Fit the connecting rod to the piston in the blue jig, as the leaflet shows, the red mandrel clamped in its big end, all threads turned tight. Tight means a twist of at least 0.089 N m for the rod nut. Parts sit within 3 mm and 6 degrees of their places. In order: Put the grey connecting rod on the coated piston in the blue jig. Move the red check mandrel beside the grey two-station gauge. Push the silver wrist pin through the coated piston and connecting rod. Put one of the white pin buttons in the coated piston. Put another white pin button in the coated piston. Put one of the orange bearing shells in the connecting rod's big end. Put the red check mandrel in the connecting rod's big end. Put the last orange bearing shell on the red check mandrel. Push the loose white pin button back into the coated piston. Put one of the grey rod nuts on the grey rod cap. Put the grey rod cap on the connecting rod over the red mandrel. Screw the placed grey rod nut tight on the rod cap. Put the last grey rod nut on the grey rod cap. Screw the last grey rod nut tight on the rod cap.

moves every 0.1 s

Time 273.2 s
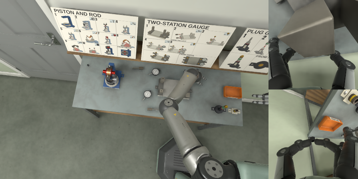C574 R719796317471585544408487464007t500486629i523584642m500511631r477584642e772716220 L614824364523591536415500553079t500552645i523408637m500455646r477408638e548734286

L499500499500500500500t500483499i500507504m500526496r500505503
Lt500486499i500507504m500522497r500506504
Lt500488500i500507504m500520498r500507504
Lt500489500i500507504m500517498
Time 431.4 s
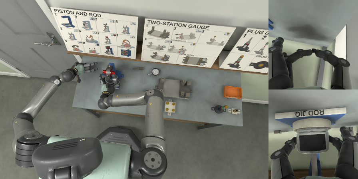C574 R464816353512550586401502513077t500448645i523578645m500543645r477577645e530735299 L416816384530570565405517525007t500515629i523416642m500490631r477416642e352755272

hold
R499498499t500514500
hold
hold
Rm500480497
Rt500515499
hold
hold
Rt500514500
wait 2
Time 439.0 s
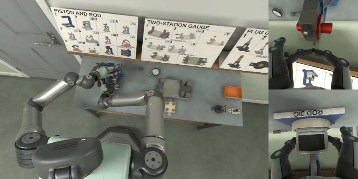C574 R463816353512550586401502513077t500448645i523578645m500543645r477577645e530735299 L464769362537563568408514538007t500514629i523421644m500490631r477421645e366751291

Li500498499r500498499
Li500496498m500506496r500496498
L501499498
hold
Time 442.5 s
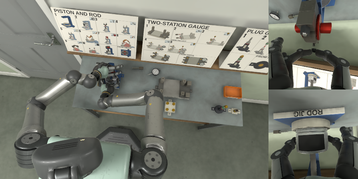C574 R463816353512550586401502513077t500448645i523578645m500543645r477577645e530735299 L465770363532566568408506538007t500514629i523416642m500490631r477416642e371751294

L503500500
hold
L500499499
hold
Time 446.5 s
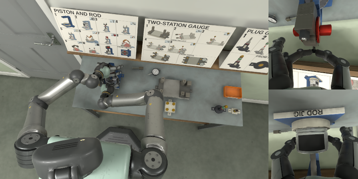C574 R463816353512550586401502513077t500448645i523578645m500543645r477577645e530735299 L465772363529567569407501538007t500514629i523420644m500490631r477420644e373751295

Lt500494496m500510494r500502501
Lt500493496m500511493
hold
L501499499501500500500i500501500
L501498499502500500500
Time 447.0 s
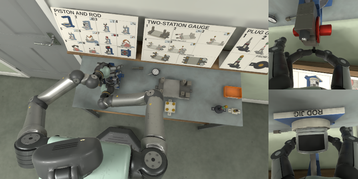C574 R463816353512550586401502513077t500448645i523578645m500543645r477577645e530735299 L466772363529566569408501538007t500514629i523422645m500490631r477422645e372751295

L500497498503500500500
L500497498m500511494
L500497497502500499500t500495497m500508496r500501500
Lt500496498i500498499m500506497r500499500
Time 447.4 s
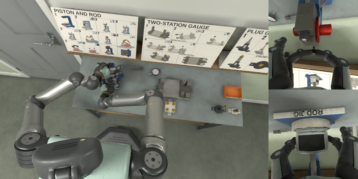C574 R463816353512550586401502513077t500448645i523578645m500543645r477577645e530735299 L465772363529564571408500538007t500514630i523423645m500490631r477422645e369749295

Li500496498r500496499
L501500499500500500500i500495498r500495498
L501501499r500496498
L501501499
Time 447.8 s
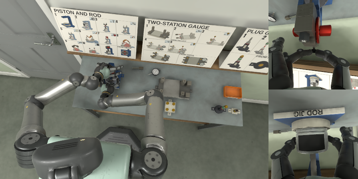C574 R463816353512550586401502513077t500448645i523578645m500543645r477577645e530735299 L465772363530564571407501538007t500514630i523417643m500490631r477418643e369749295

L500501498i500498499r500498499
L500501498
Lt500495497i500501500m500507496r500501500
Lt500496498m500506497
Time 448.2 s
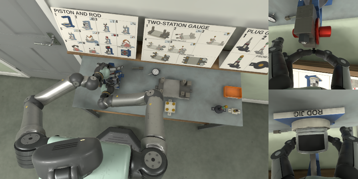C574 R463816353512550586401502513077t500448645i523578645m500543645r477577645e530735299 L465773363530564571408501538007t500514630i523417643m500490631r477417643e368748295

Li500501500r500501500
Li500499499r500499499
Li500498499r500498499
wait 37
Lt500496497m500505498
hold
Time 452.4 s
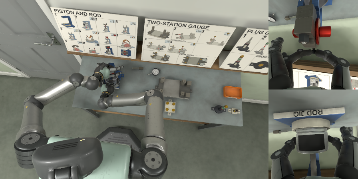C574 R463816353512550586401502513077t500448645i523578645m500543645r477577645e530735299 L465773363530564571408501538007t500514630i523416642m500490631r477416642e368748295

hold
L501497499
L502496498501500500500
L503496497504500499500
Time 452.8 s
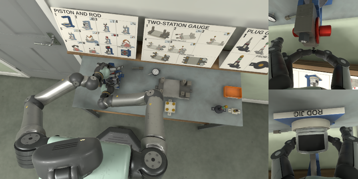C574 R463816353512550586401502513077t500448645i523578645m500543645r477577645e530735299 L465772363530563571408500538007t500514629i523416642m500490631r477416642e368748295

L501498496507500498500
L498499497m500506497
Lt500496498i500502501m500508496r500502501
Lm500506497
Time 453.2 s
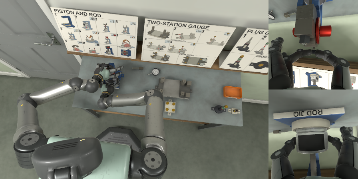C574 R463816353512550586401502513077t500448645i523578645m500543645r477577645e530735299 L465772362531559575407500538007t500514629i523416642m500490632r477416642e362743296

Li500501501r500501501
Li500499500r500499500
Lt500497498
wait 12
Lm500507496
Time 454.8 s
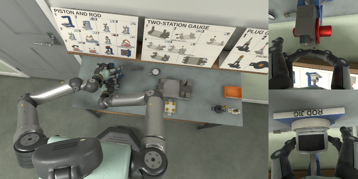C574 R463816353512550586401502513077t500448645i523578645m500543645r477577645e530735299 L465772362531558575408500538007t500514629i523416642m500490632r477416642e362743296

hold
hold
hold
hold
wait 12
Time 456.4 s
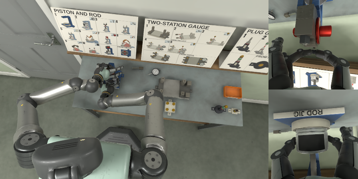C574 R463816353512550586401502513077t500448645i523578645m500543645r477577645e530735299 L465772362531558575408500538007t500514629i523416642m500490631r477416642e362743296

L500500498501500499500
L500500499501500497500
L500500499501500496500
L500499499501500496500
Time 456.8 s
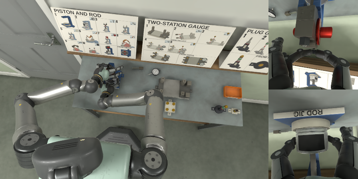C574 R463816353512550586401502513077t500448645i523578645m500543645r477577645e530735299 L465772362533557576408503538007t500514629i523416642m500490631r477416642e360741296

L500499499501500497500
L500500498501500497500
L500500498501500498500
hold
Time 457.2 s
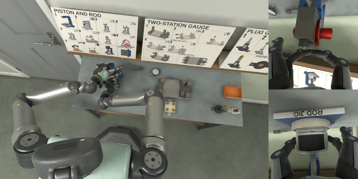C574 R463816353512550586401502513077t500448645i523578645m500543645r477577645e530735299 L465772362535554576408507538007t500514629i523416642m500490631r477416642e357739296

hold
L501500499
L501501499t500497499m500507495
L501501498
L501501498
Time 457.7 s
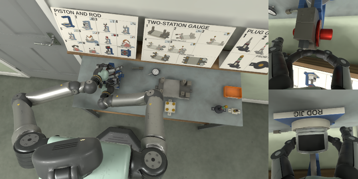C574 R463816353512550586401502513077t500448645i523578645m500543645r477577645e530735299 L465773362535554576408507538007t500515630i523416642m500490631r477416642e357739296

L501501499
hold
hold
hold
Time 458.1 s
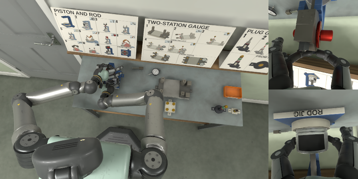C574 R463816353512550586401502513077t500448645i523578645m500543645r477577645e530735299 L465773362535554576408506538006t500515630i523416642m500491630r477416642e357739296

Lm500505498
hold
hold
hold
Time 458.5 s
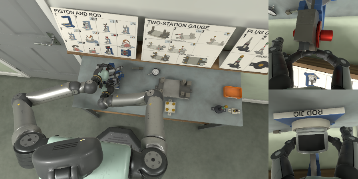C574 R463816353512550586401502513077t500448645i523578645m500543645r477577645e530735299 L465773362535554576408506538007t500515630i523416642m500491630r477416642e357739296

hold
hold
hold
Lt500495496m500504498
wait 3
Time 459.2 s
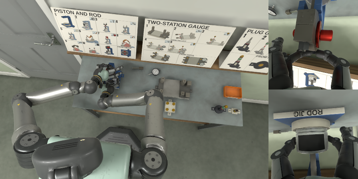C574 R463816353512550586401502513077t500448645i523578645m500543645r477577645e530735299 L465773362535554576408506538007t500515630i523416642m500490630r477416642e357739296

hold
hold
hold
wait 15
L500500498
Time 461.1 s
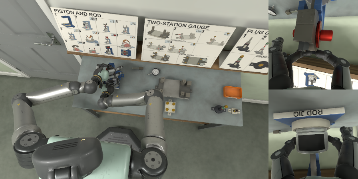C574 R463816353512550586401502513077t500448645i523578645m500543645r477577645e530735299 L465773362535554576408506538007t500514629i523416642m500490631r477416642e357739296

hold
L501501499
L501501499
hold
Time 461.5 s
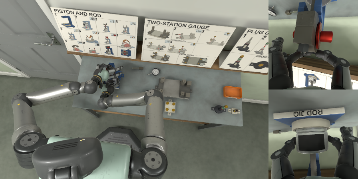C574 R463816353512550586401502513077t500448645i523578645m500543645r477577645e530735299 L465774362535554576408507538007t500514629i523416642m500489631r477416642e357739296

hold
hold
hold
hold
hold
Lt500497499m500507497
hold
hold
Lm500507496
Lt500496498i500502501m500508496r500502501
Li500503501m500509495r500503501
Lt500495497m500510494r500504502
Lt500494496i500504502m500511493r500504502
Lt500493496m500512493
Li500503501r500503501
Li500502501
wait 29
Lt500494497m500513492
hold
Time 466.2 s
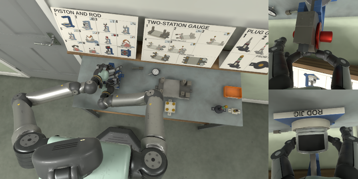C574 R463816353512550586401502513077t500448645i523578645m500543645r477577645e530735299 L465774362535554576408506538007t500514629i523422645m500490631r477423645e357739296

hold
Lt500495497m500511493
Lt500495498m500510494
Lt500496498m500509494
Lt500497499i500498499m500507495r500498499
Li500497498r500496498
Li500495498r500495498
Li500496498
Lt500499499i500499500m500504498r500499500
Lt500500499i500503501m500500501r500503501
Lt500501500m500499500
hold
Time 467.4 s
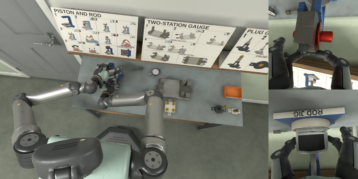C574 R463816353512550586401502512077t500448645i523578645m500543645r477577645e530735299 L465774362535554576408506538008t500515629i523421644m500489631r477421644e357739296

Lt500502500m500498499
Lt500503500i500490495m500495500r500490495
Lt500502500i500483490m500496500r500487493
Li500484490r500483490
Li500487491r500485490
